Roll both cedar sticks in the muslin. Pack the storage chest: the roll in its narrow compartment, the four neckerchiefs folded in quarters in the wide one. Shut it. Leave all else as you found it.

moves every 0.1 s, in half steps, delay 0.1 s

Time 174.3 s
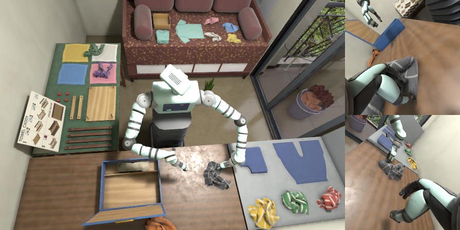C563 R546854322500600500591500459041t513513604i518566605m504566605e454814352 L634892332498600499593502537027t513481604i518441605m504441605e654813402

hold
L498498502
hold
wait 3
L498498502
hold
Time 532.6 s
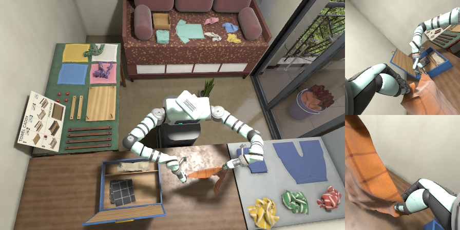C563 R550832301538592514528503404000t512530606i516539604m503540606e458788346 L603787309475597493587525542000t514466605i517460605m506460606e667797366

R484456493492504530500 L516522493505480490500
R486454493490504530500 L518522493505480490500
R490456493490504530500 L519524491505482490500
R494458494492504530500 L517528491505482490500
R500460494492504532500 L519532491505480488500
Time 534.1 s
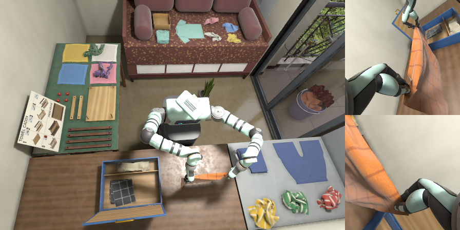C563 R548809295475597496516500401000t512530606i516539604m503540606e485764349 L616809302500600500564500577000t514466605i517460605m505460606e671798370

hold
hold
hold
hold
R496496502
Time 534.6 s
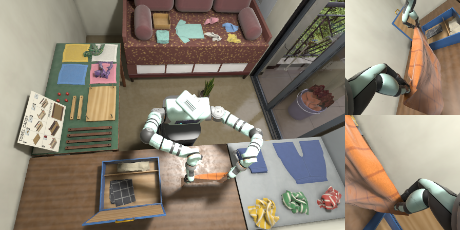C563 R548809295475597496517500401000t512530606i516539604m503540606e485764349 L616809302500600500564500577000t514466605i517460605m505460606e671798370

hold
hold
hold
hold
hold
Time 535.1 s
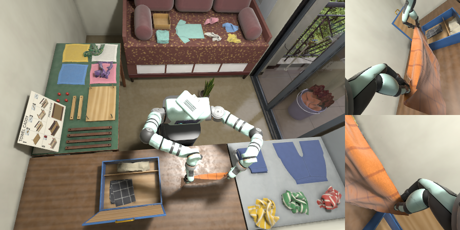C563 R548809295475597496517500401000t512530606i516539604m503540606e485764349 L616809302500600500564500577000t514466605i517460605m505460606e671798370

hold
hold
hold
hold
hold
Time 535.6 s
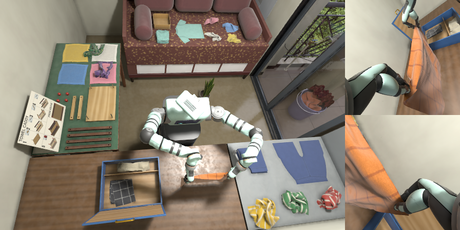C563 R548809295475597496517500401000t512530606i516539604m503540606e485764349 L616809302500600500564500577000t514466605i517460605m505460606e671798370

hold
hold
hold
hold
hold
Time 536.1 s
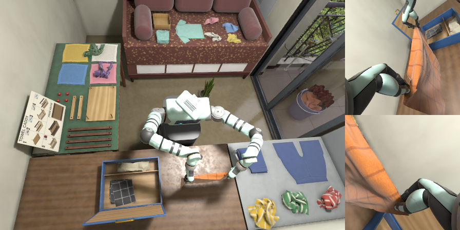C563 R548809295475597496517500401000t512530606i516539604m503540606e485764349 L616809302500600500564500577000t514466605i517460605m505460606e671798370

hold
R498496502502500500500 L498498500502500500500
R500496500 L498498498508500500500
R500496496504500500500 L498500496514500501500
R498496494506500502500 L498500494516500503500
R498496494506500502500 L498502492516500503500
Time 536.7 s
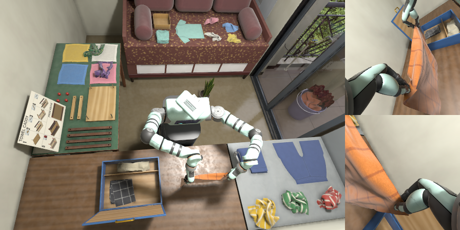C563 R548808294474597499517503401000t512530606i516539604m503540606e486765348 L616809300499600509564494577000t514466605i517460605m506460607e669797368

R498496496506500500500 L498502492516500501500
R498494496506500500500 L498500494516500501500
R498494494506500500500 L500502494518498501500
R498496494506500500500 L498502494518500501500
R498496494506500500500 L498502494516500501500
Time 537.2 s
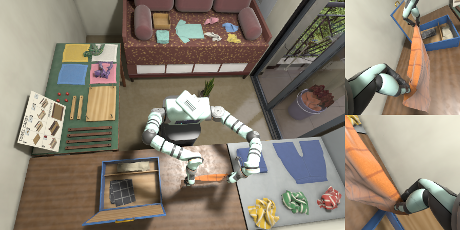C563 R548808292473596504517509402000t512530606i516539604m503540606e488765347 L616810299497597524564483575000t514466605i517460605m506459607e664796363

R498498496506500500500 L500504494516500501500
R500502498506500500500 L498508496516500501500
R498514502508500500500 L498518502516500501500
R498528508512500501500 L498530508516500501500
R497536516512500501500 L497536516514500501500
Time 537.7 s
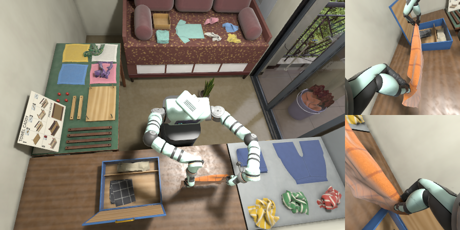C563 R548810291473596512516517403000t512530606i516539604m503540606e490767346 L616814298496592540564472571000t514466605i517460605m506459607e659795359

R497540524510500501500 L497538524510500501500
R496538532508500500500 L496536532506500500500
R494536536506500500500 L496534536504500500500
R494536536506500500500 L496534536504500500500
R496536536508500500500 L494536536504500500500
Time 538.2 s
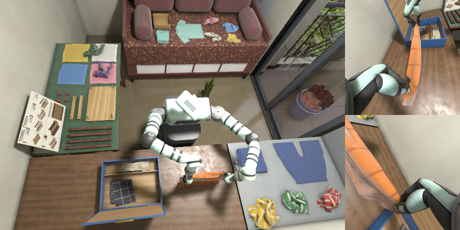C563 R547823300472594520516525405000t512530606i516539604m503540606e487770344 L615826306496588547564467569000t514466605i517460605m506459607e666802363

R496536536508500500500 L494536536504500500500
R494536536508500500500 L496534536504500502500
R494536536508500500500 L496534536504500502500
R494536536508500500500 L494534536504500500500
R494536536506500500500 L494534536504500500500
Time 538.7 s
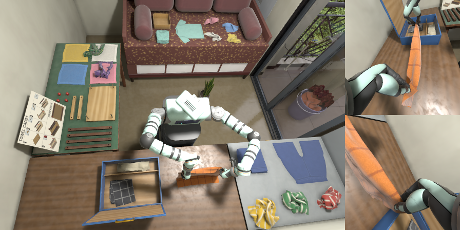C563 R546834309471592526516532407000t512530605i516539604m503541606e485771344 L614837316495587549564465568000t514466605i517460605m506459607e672807369

R496536536506500500500 L494536536504500500500
R496536536508500500500 L496536536504500500500
R494536536508500500500 L496534536504500500500
R494534538506502500500 L496530538
R494530540506502500500 L494528540504500500500
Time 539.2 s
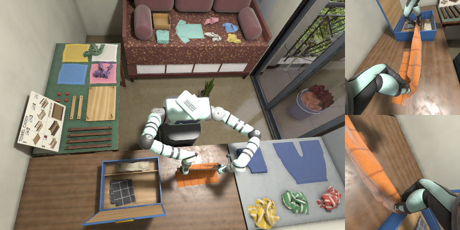C563 R545845319471590532516537409000t512530606i516539604m503541606e484774342 L613848325495585552564463567000t514466605i517460605m506459607e677811375

R496528542506500500500 L494528542
R494528544506500500500 L494528542
R494528544506500500500 L496526542502500500500
R494528544 L496526542504500500500
R496528544504500500500 L494528542504500500500
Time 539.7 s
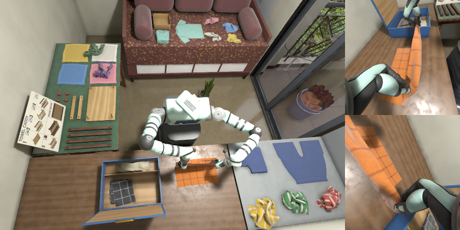C563 R544853330470589536516541410000t512530605i516539604m503541606e484775342 L612855336495584554564462566000t514466605i517460605m506459607e680812380

R496528544506500500500 L494528542
R494528542506500500500 L496526542502500500500
R494526542506500500500 L494526542504500500500
R494522536 L494522536
R496518528504500500500 L496516528
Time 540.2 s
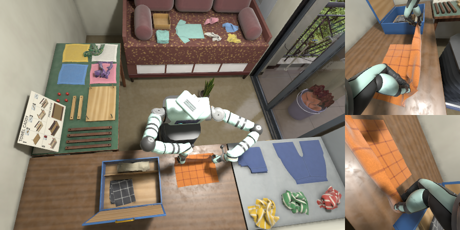C563 R543861341470587539515545412000t512530605i516539604m503541606e486777340 L611864347494583556564460565000t514466605i517460605m506459607e683814386

R497512522 L497510520
R497506514 L497506512502500500500
R498502508
R498498504502500500500 L498498504
hold
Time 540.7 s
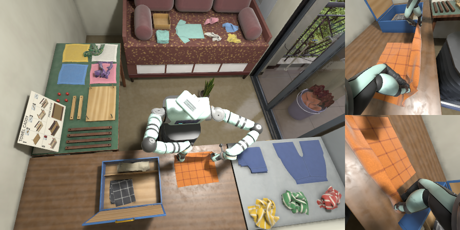C563 R543864345470586541515547413000t512530605i516539604m503541606e488778339 L611866350494582557564460565000t514466605i517459605m506459607e684815388

hold
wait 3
R501496490498500500500 L500496494502500500500
R501494478 L503494484
R504492466496500498500 L503494474504500500500
R506490456 L506494468506500500500
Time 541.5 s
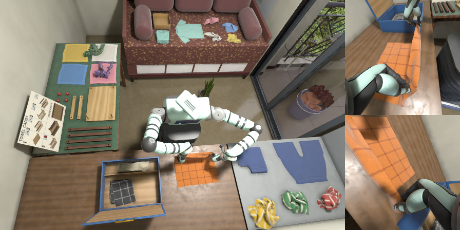C563 R544863342470586541515546413000t512530605i516539604m503541606e487778339 L612866348494581558565459564000t514466605i517459605m506459607e683816386

R509494452496500500500 L508496466506500500500
R509498452494500500500 L506498464506500500500
R509502454 L508504464506500500500
R509508454496500500500 L508508462504500500500
R509510454496500500500 L506508462504500500500
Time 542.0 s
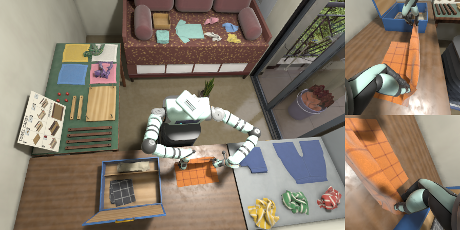C563 R546863329470588538515544411000t512530606i516539604m503540606e488781338 L614866339493577563565455562000t514466605i517459605m506459607e681818380

R509512454496500500500 L508510462504500500500
R508514456496500498500 L508514464506500500500
R506520460496500498500 L508518464
R506526462494500500500 L506522466504500500500
R506530464494500500500 L506526470504500500500
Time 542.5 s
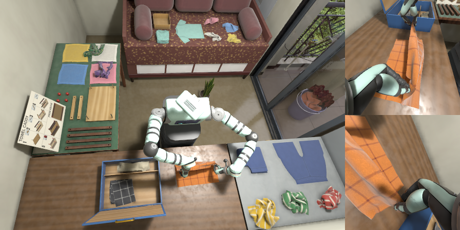C563 R549868315470589535515541410000t512530606i516539604m503540606e492789334 L617871327493574567566453559000t514466605i517459605m506459607e675824371

R506532468494498498500 L506528472504500498500
R506534470 L505528474504500498500
R505538474494500500500 L503530476502500500500
R503540478 L503532482
R503534484494500498500 L503528488
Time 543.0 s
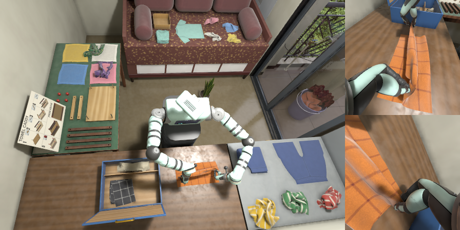C563 R551878307470590532516538409000t512530606i516539604m503540606e495796331 L618879320493571570566450557000t514466605i517459605m506459607e670828367

R503526488 L500522492
R500518494496500500500 L500514496
R498510496 L500508500
R498504500
hold
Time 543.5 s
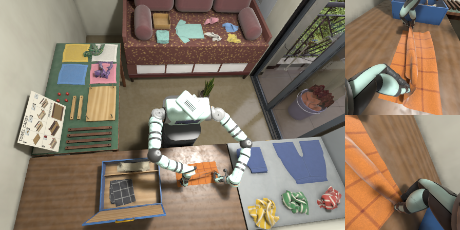C563 R552885303471591529516535408000t512530606i516539604m503540606e497801330 L619885317493571570566450557000t514466605i517459605m506459607e668832365

hold
hold
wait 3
R498500498 L498500496
R496504496 L496502492
R494510492 L495506488
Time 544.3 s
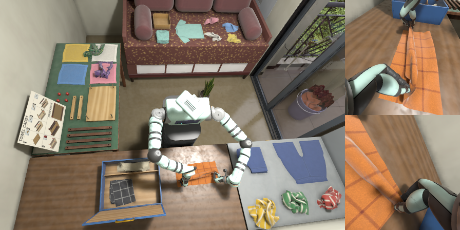C563 R552886303471591529516534407000t512530606i516539604m503540606e497802330 L619886316493571570566450557000t514466605i517459605m506459607e667832365

R493512490 L495508484
R493510490 L497506486
R494508492 L497504490
R496506496 L496502494
R498502500 L498500496
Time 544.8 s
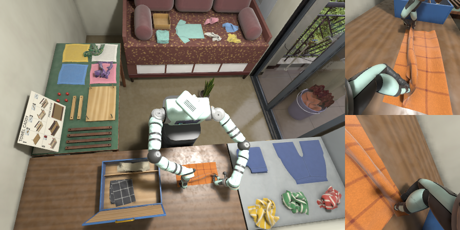C563 R550890299471591529516535407000t512530606i516539604m503540606e496805329 L618888312493571570566450557000t514466605i517459605m506459607e663834361

hold
hold
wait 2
R498498500t502518493i500491496m501495497 Lt500484494i500507497m499507496
Rt501507497i501505501m501505499 L498498502t499498498i501495500m498496498
Rt500494499i502515502m501513500 L498498500t499514500i501484501m499482499
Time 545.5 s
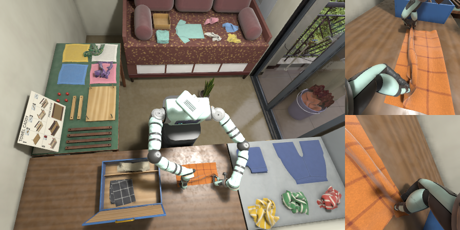C563 R550890299471591529516534407000t512530606i516539604m503540606e496805329 L618889311493571570566450557000t514465605i517459605m506459607e663834361

Rt500489499i502519502m500516500 Lt499517500i500479500m499480499
Rt500487500i501518500m500513500 Lt499521500i500481500m499484499
Rt500492500i500510499m500509500 Lt499512499i500490499m499490499
Ri500504499 Lt500506500m499496500
Lt500501500
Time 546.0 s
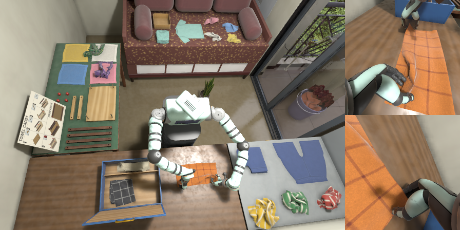C563 R550890299471591529516534407027t512519605i518559606m503558605e496805329 L618889311493571570566450557034t513484605i518437605m504438605e662834361

hold
hold
R498496500
R498496498 L498496500
R498496498 L498496498
R500498496 L500496496
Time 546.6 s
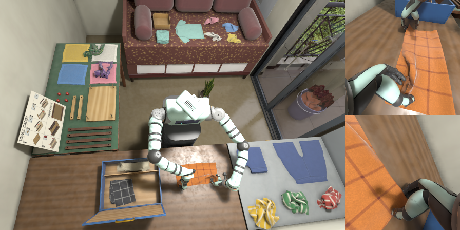C563 R550890298471591529516535407029t513518604i518560605m503560606e496806329 L618889311493571570566450557037t513485605i518436605m503436605e662834360

R500494496 L500492494
R500486496 L500486492
R500476492498500498500 L505478488496500500500
R503470486496500496500 L509470482490502499500
R505468488492500494500 L511466483482506501500
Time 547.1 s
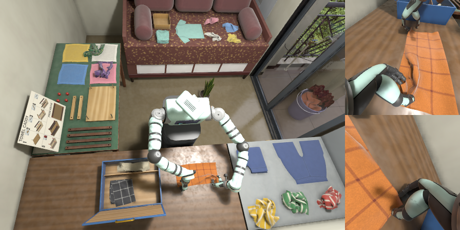C563 R551887296472592528516534407029t513518604i518560605m503560606e496805329 L619886307493572569566452558037t513485605i518436605m503436605e661833359

R506468496491502489500 L513466489474508501500
R506466502489502489500 L514468493472508500500
R506466504489500489500 L514468497472510500500
R508468504489500489500 L514470499470510500500
R510470507489502489500 L514470499470508502500
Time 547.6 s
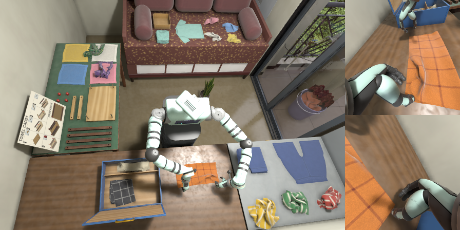C563 R554878295482597518518521404029t513518604i518560605m503560606e492799331 L624877303498589546572469563037t513485605i518436605m503436605e668829365

R511474515491502489500 L516472503474510505500
R517482527492500492500 L521478511475512509500
R522486537492500494500 L527482516475512513500
R526488541492500494500 L529484520475512515500e530504542
R526490541494500494500 L527484520475512515500
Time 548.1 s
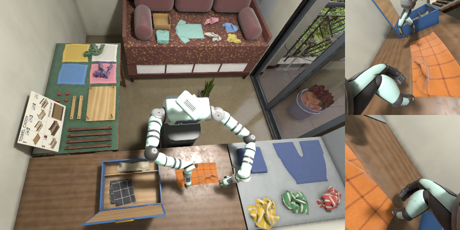C563 R559874301489599510519512403029t513518604i518560605m503560606e491796332 L630873305494597525579489560037t513485605i518436605m503436605e675829374

R524490541494500494500 L527484520477512515500
R522490541492500494500 L527484520477512513500
R522490541492498494500 L525484519475512513500
R524490541494498492500 L525484519477512515500
R524490539494500492500 L527484520477512515500
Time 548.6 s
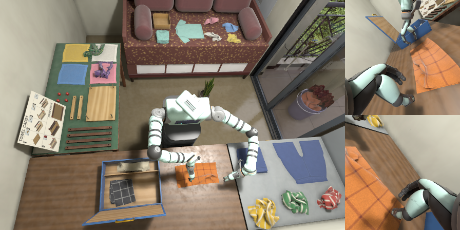C563 R566872312495600504520505402029t513518604i518560605m503560606e496793332 L637869309483598503585513550037t513485605i518436605m503436605e683831387

R522490537494500494500 L525488517477510513500
R518492531494500496500 L519490515481508511500
R511494523 L513490511488508507500
R507494516498500498500 L508492506492506504500
R503496510498500498500 L502496506496502502500
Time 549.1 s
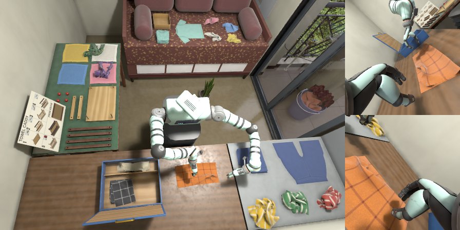C563 R572870320499600499520499402029t513518604i518560605m503560606e501791333 L643866312472595488587530539037t513485605i518436605m503436605e686833396

L500496504
hold
hold
hold
Re488526491
Re479550485
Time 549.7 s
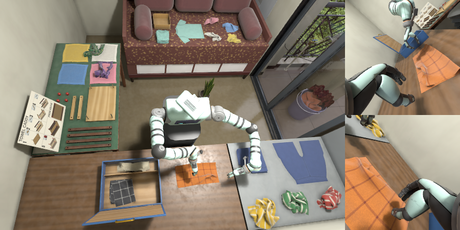C563 R572870320500600498520498402029t513518604i518560605m503560606e502791333 L644866312472595487587531538037t513485605i518436605m503436605e686834396

Re477562485
R502498502e485558487 L498496502500500502500t500504500i500496501m500496500
R512498509e508534494 L498498504502498504500
R527500516e528516498 L500502504502496504500i500497500
R541502520e544510500 L502502506504494506500
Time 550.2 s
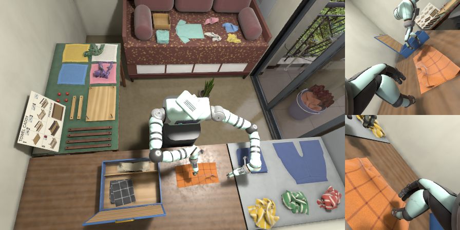C563 R574870321500600499520499402029t513518604i518560605m503560606e499803330 L643867312470595488586532539043t513488605i518432606m503433605e686834397

R549504525e558506505 L502504506504492508500
R551502527e558504507 L500504506504490508500
R551502529 L500506506506492508500
R551504527 L500506506506492508500
R553502525 L500504506504492508500e498516506
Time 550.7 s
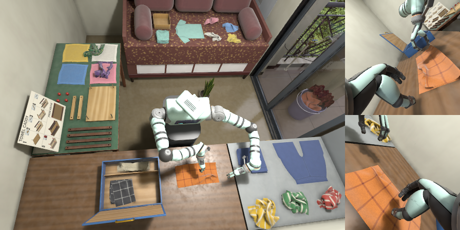C563 R590872328499600499520499402029t513518604i518560605m503560606e517804332 L644869314463592489579537548044t513489605i518432605m503432605e686836400

R553502527 L500504506504492508500
R551504527 L500506506506490508500e496522506
R551504527 L500506508506490508500
R549508525 L500508508506490508500e493528510
R545518520 L497514510505488512500e493534514
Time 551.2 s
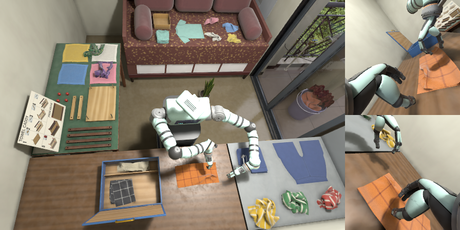C563 R604874334499600499520499402029t513518604i518560605m503560606e530806336 L644871315457590490572541556044t513489605i518432605m503432605e686840402

R543528518e541542518 L495522512507484514500e495530518
R541532518e537550520 L495526512509482517500
R537530516 L495522512509484517500
R529526514 L495520512507488512500
R521520511e517540513 L495514510506490508500e491526512
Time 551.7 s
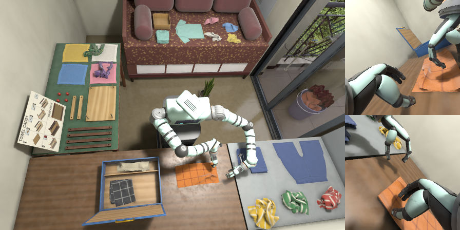C563 R616882339499600499520499402029t513518604i518560605m503560606e541815342 L643878317446584490557545569044t513489605i518432605m503432605e685847408

R514514509e510540509 L496508506504492506500e490528507
R508508504e506528506 L496504504502496504500e492520504
hold
L498498504
L498496504500500500500
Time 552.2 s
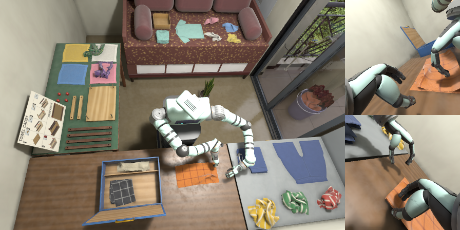C563 R619886340500600499520499402029t513518604i518560605m503560606e544822345 L643880318443581489552546572044t513489605i518432605m503432605e683851411

L498496502
R498498502
R500502500
R504506498
R506512498e506524508
R506516498e504532508
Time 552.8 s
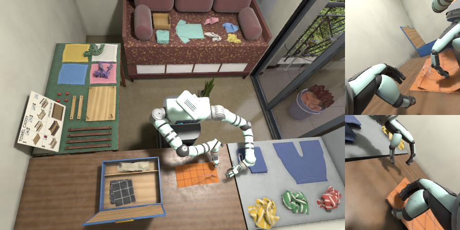C563 R619887340500600499520499402029t513518604i518560605m503560606e544823345 L643880318443581489552546573044t513489605i518432605m503432605e683851411

R506516498e504532508
R504514500e502526508
R500512502
R498510502
R498506502
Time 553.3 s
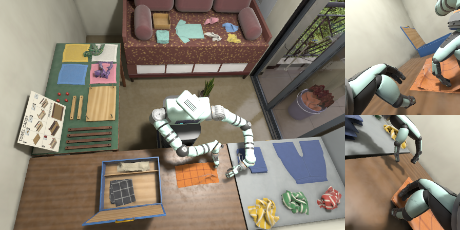C563 R621892339500600499520499402029t513518604i518560605m503560606e545830347 L643880318443581489552546572044t513489605i518432605m503432605e683851411

R498502502
hold
hold
hold
R498498500
hold
